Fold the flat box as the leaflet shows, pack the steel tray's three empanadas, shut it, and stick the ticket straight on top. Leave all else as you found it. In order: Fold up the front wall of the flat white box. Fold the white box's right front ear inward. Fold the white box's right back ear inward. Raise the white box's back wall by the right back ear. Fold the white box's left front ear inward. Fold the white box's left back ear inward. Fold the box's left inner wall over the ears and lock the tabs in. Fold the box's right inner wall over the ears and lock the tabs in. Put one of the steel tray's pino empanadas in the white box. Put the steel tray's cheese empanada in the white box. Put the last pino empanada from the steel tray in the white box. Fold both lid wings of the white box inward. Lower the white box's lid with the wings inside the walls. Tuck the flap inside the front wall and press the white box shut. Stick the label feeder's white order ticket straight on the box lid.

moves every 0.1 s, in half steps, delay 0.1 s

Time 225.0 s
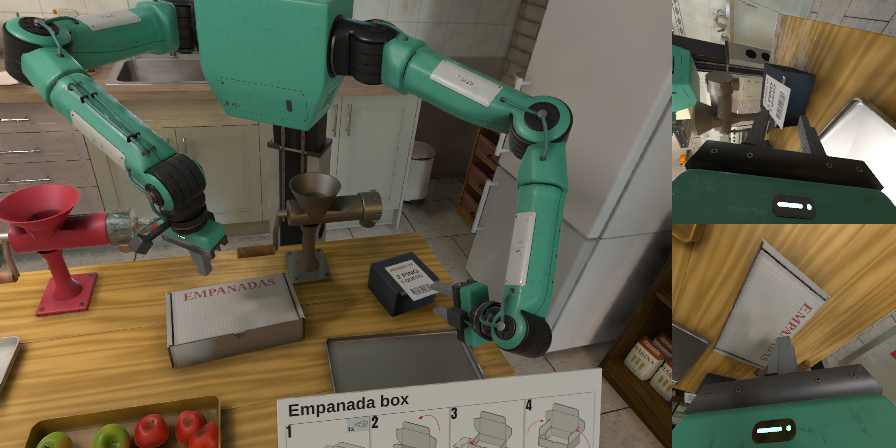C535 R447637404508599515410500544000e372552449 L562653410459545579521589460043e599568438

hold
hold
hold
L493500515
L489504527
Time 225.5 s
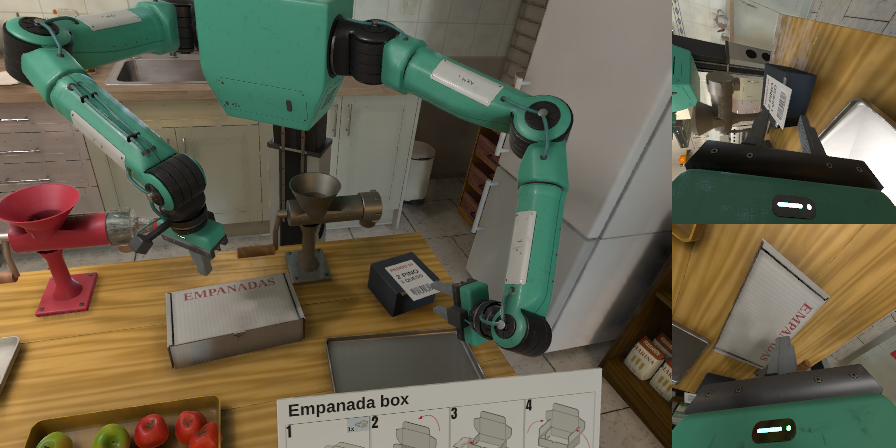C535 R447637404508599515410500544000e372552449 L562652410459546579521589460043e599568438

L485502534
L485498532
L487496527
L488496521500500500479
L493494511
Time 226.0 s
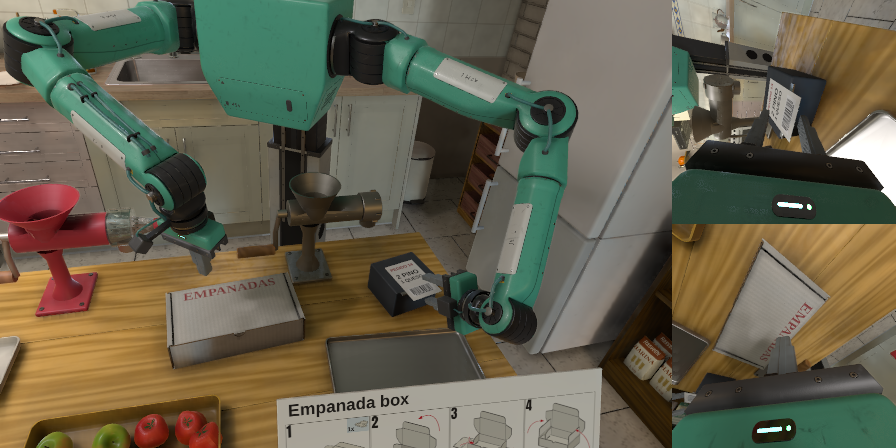C535 R447637404508599515410500544000e372552449 L559653417460546579521589460043e603567442

L498490502
hold
hold
L498496502500500500486
hold
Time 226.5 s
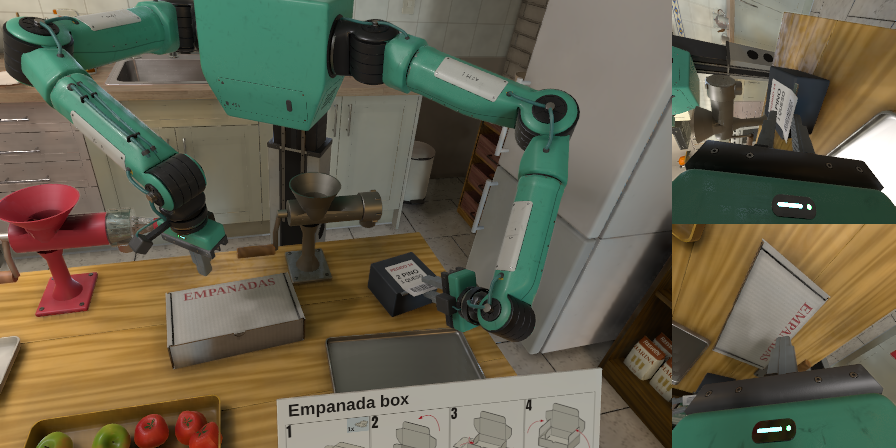C535 R447637404508599515410500544000e372552449 L558652418460545579521589460012e603566442

L498498502500500500494
hold
hold
hold
L498494504
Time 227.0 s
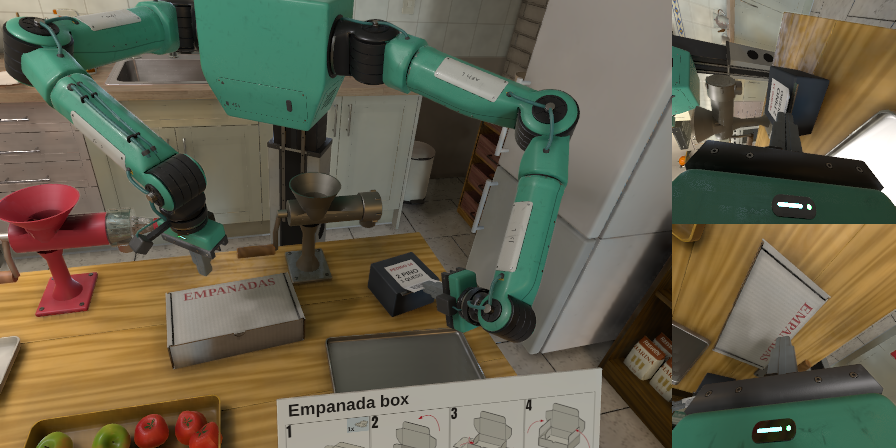C535 R447637404508599515410500544000e372552449 L559652417460545579521589460000e603566442

L498476504
L498458504
L500446502
L498442500
R494496503 L486448497
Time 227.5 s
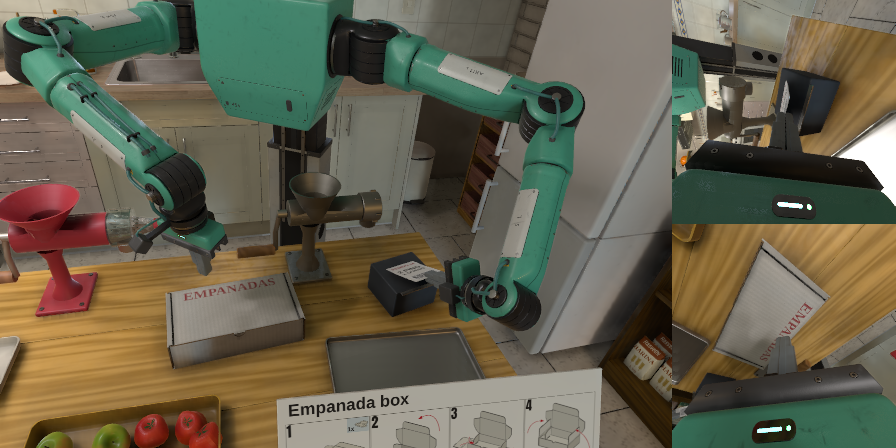C535 R447637404508599515410500544000e372552449 L559643418460546579521589459000e606564445

R490494503 L469456495
R488492501 L443474490500502500500e481494474
R488492501 L418488484e465498453
R488492501 L402498482500502500500e456506446
R490492503 L397502480500504500500
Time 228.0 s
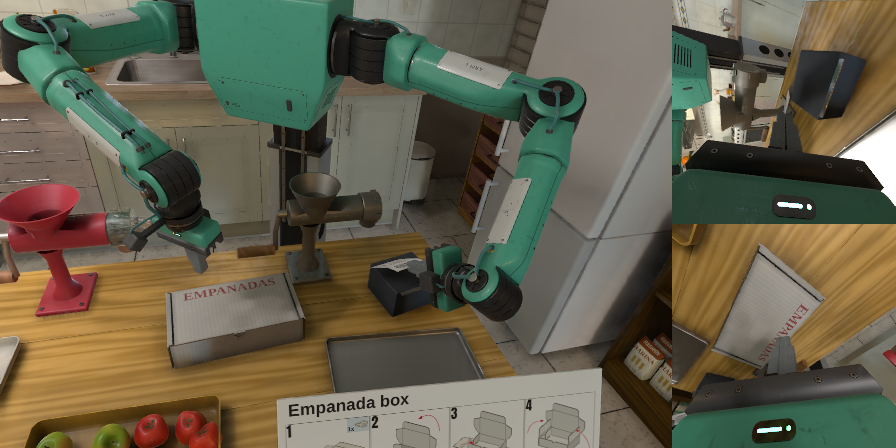C535 R445635404508599515410500544000e371551450 L545636414461546580520589459000e604561443

R494494503 L394502483
L394500483500502500500
L394500481500502500500
R498498504 L394500481498504500500
L392502481
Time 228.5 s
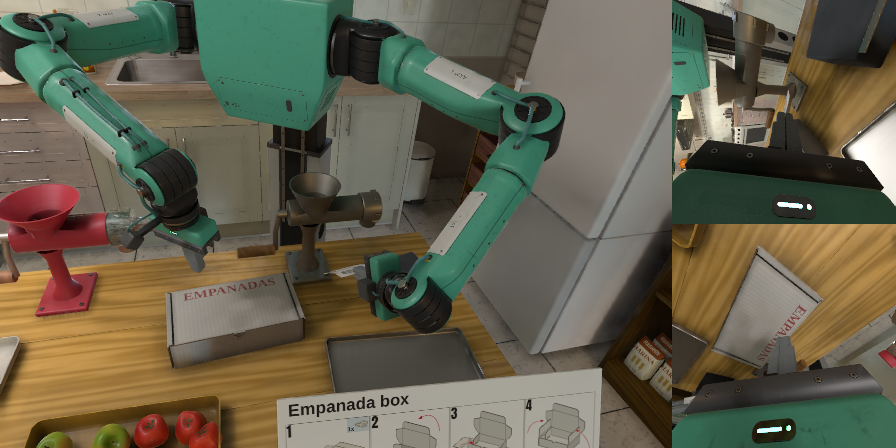C535 R444635404508599515410500544000e370551450 L517637409463545581519589459000e590564428

L394502481500502500500
L394500481500504500500e415512450
L394500483e411512453
L394500481498504500500
L396502480498506500500
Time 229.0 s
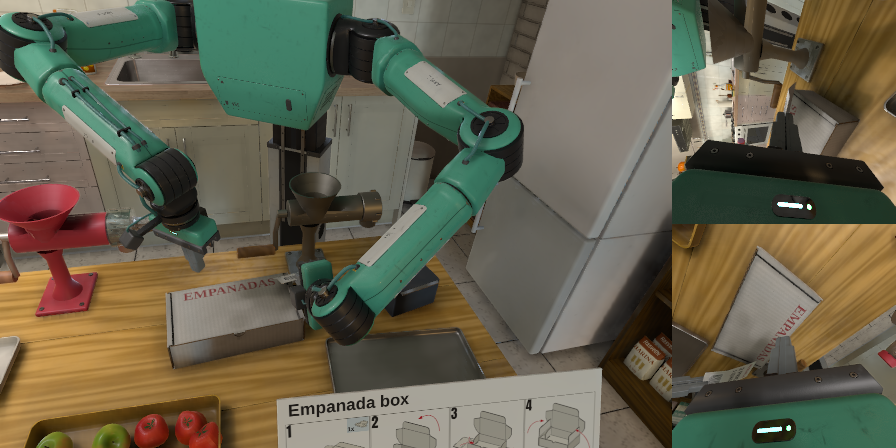C535 R444635404508599515410500544000e370550450 L489638403466545582518589458000e570568415

L396500482498508500500
L400500484500506500500
L420500488500504500500
L445500491500504500500
L472498497
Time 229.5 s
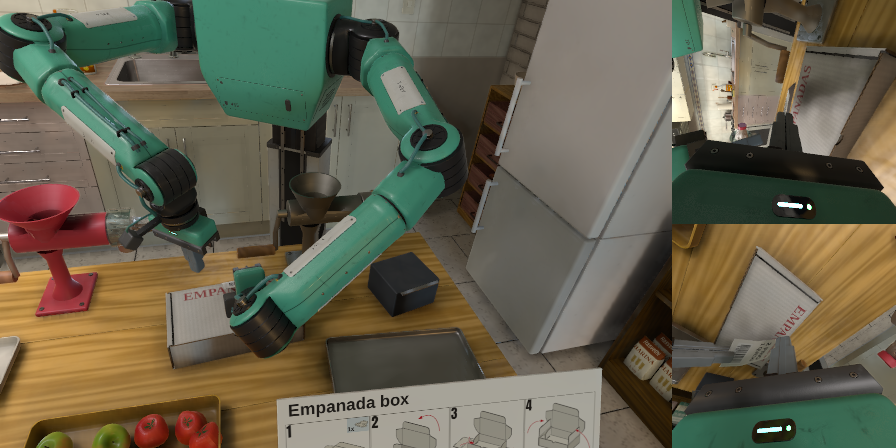C535 R444635404508599515410500544000e370550450 L464638398471545584515589457000e546572408

hold
hold
hold
hold
L498508504
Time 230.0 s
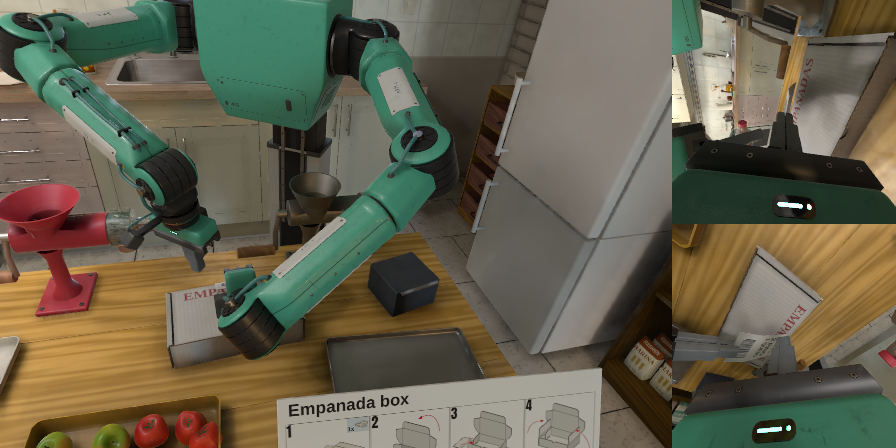C535 R444635404508599515410500544000e370550450 L462638398472545585515589457000e542573407

L498518504
L498524504
R502500504 L500524502
R513516511 L502526500
R526534519 L504526496
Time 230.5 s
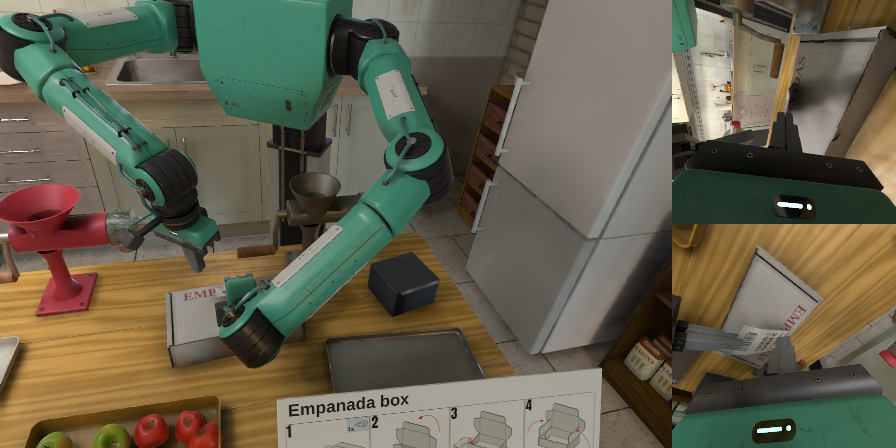C535 R444635404508599515410500544000e370550450 L462644398472545585515589457000e540576408

R541554528 L503526492
R552568533e543540486 L503526492
R552568533 L503526492
R543560528 L503522492
R524542520 L502512498
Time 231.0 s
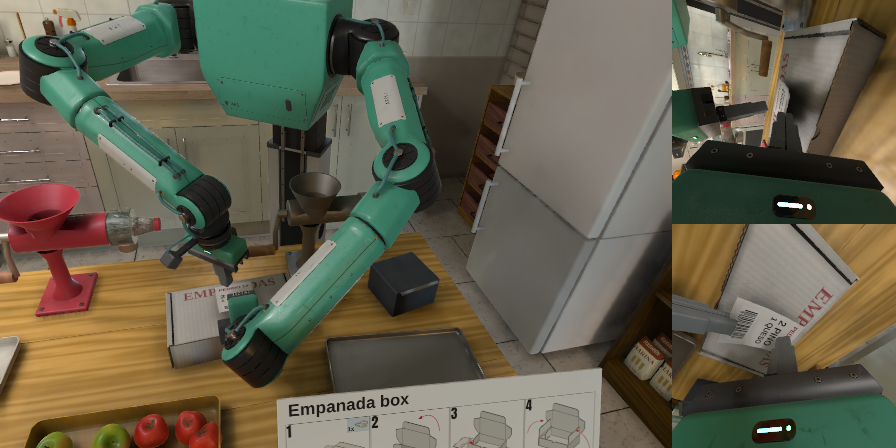C535 R456651411507599516410500544000e378559447 L463651395471545585515589457000e536580408

R509526511
R501514506 L498498504
R500512504
R498506502
hold
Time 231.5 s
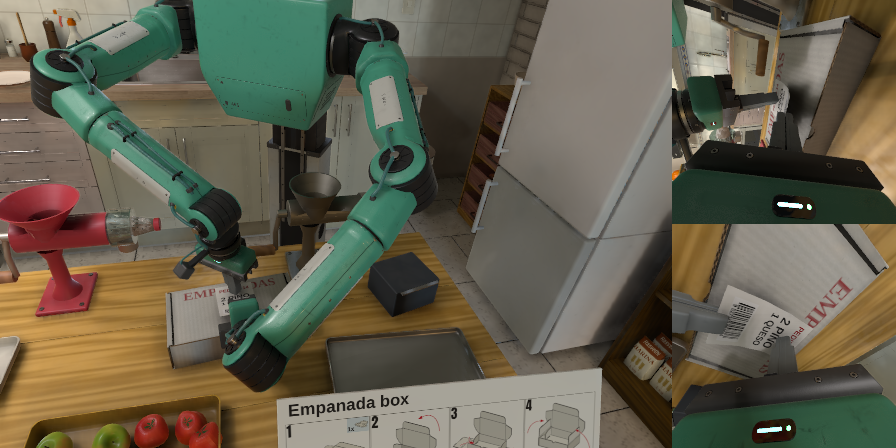C535 R458657413507599515410500544000e381564447 L463652395471545585515589457000e535582408

R498500502
hold
hold
R500502502
R500504502
hold
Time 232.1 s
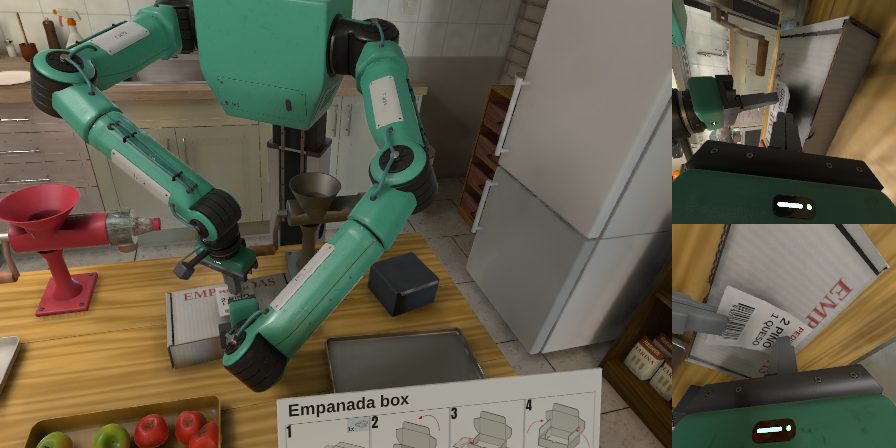C535 R458658413507599515410500544000e381564447 L463652395471545584515589457000e535582408

hold
L498498502500500500510
hold
hold
hold
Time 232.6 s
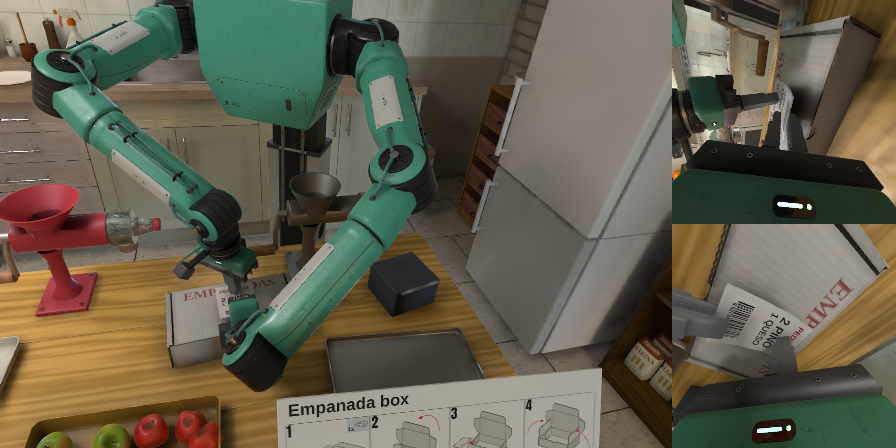C535 R458658413507599515410500544000e381564447 L463652395471545585515589457010e535582408

L503494492
L508484475
L517478468496498498505
R498504504 L525478473494496497500
R498496504 L539484488489490493512
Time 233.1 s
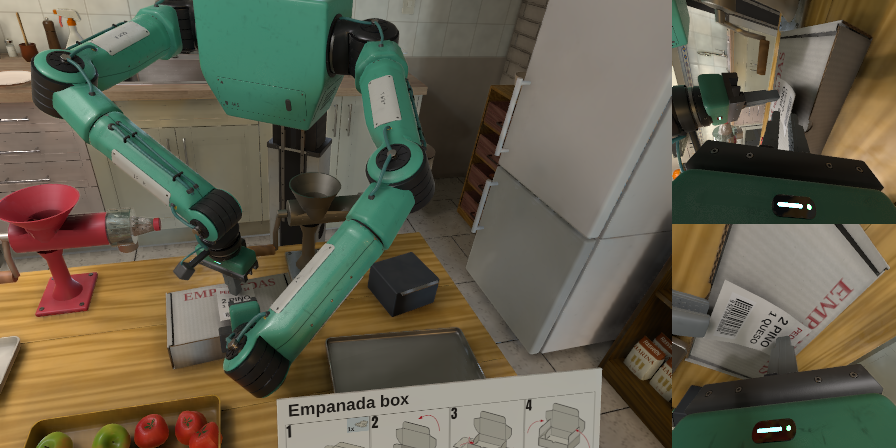C535 R458658413507599515410500544000e381564447 L465650390471546584515589456015e534581408

R498484504e496490500 L552486501483482492500
R502476496e504484498 L565486509479478488514
R507480485 L572484513477476486500
R511490471 L571482511475474486513
R512500459 L569484511475474486500e598444534
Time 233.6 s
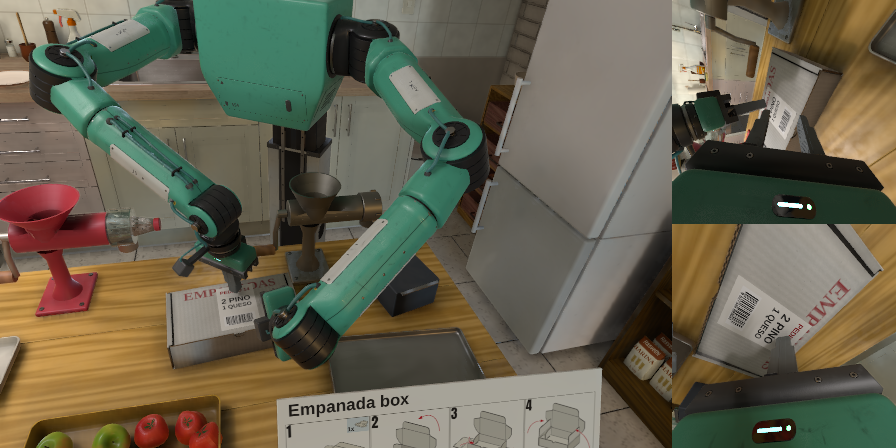C535 R459654411508599515410500544000e382562446 L479646389464561570530579447041e558569411

R510506463 L561486508479478488506
R506514481 L547488505485484491500
R500518496 L527492505491490495500
R498518502 L511494505
R496506502 L500498502498500498500
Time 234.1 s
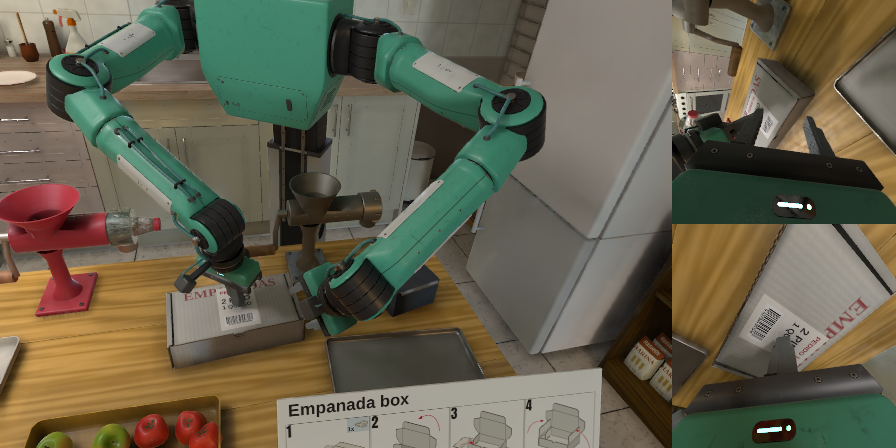C535 R462657404508598516410500544000e388566445 L494644391459575552547566441060e578559419

R498486502
R501478494
R506478481 L500498504
R511490471
R514498462
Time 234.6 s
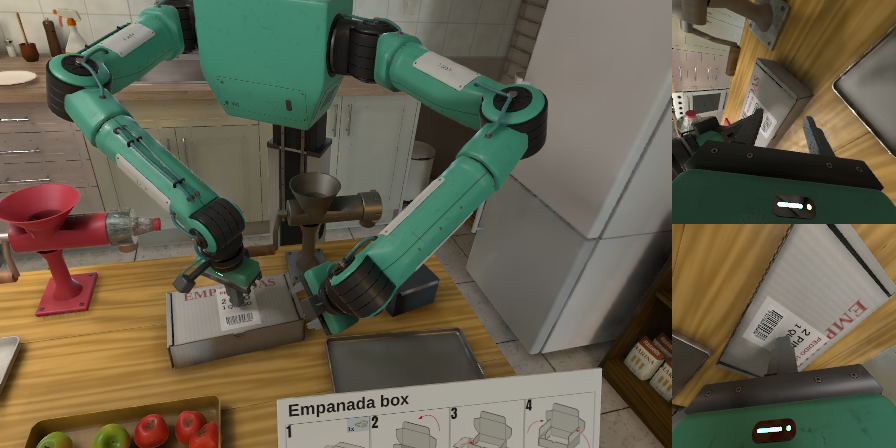C535 R462655402508599515410500544000e389565445 L494644391459576551547565441060e578558419

R513506467
R506512481
R500518498
R496518502e510512501
R498514502e514508499
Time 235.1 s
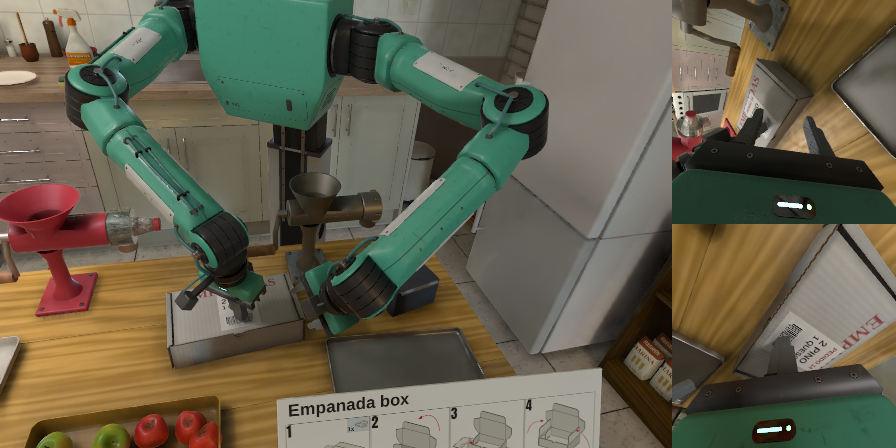C535 R465657395508598516410500544000e395570445 L494644391459576551547565441060e578558419

hold
hold
hold
hold
hold
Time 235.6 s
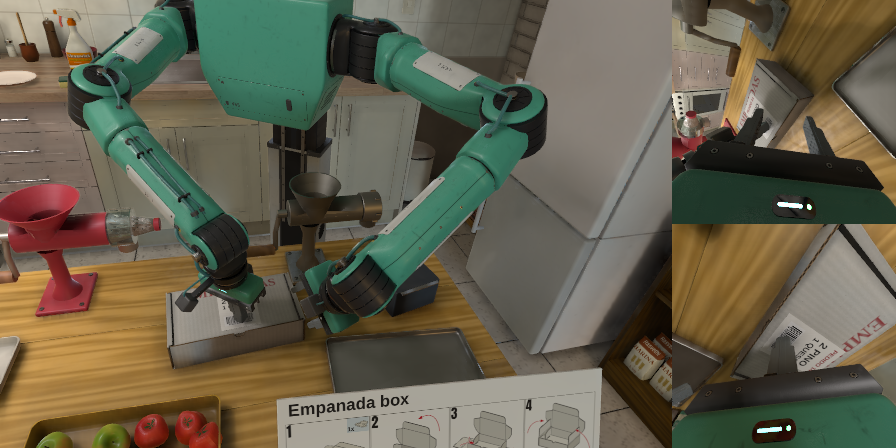C535 R464658395507599515410500544000e396569444 L494644391459576551547565441060e578559419

hold
L500498500
hold
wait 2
R498488502 L509484505500500500511
R496468500500500500520 L521468508500500500531
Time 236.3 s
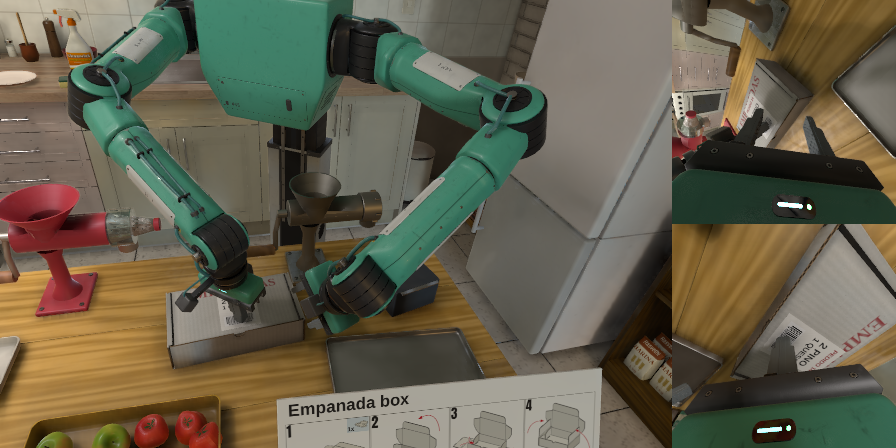C535 R464658395507599515410500544000e396569444 L494643391459576551547565441060e578559419

R484448500498498500500 L533448513
R468440499498494500540 L538438518500500500512
R447436495498492500534e458456504 L532446517
R437434492498490500540 L519464512
R433436489498490500532 L509482505
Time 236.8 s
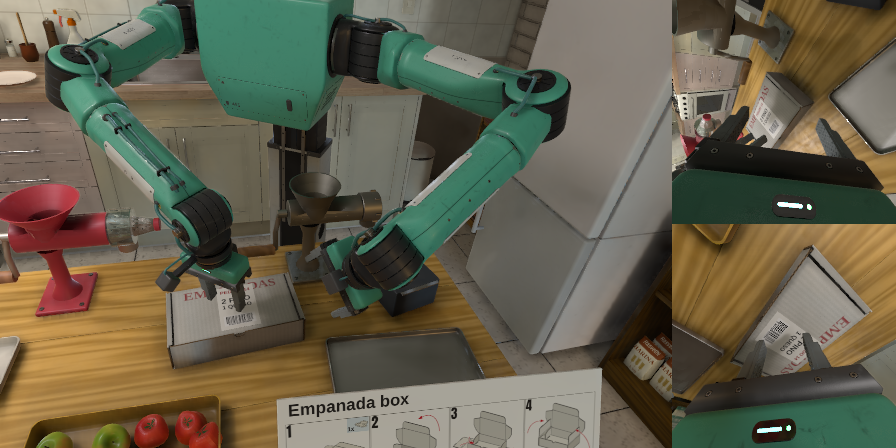C535 R457644393506599514408500540064e389561445 L503631393459576551547565441100e587553425

R437442490498490500525
R451452493498492502500
R468466497498494502500
R484482502
R494494503
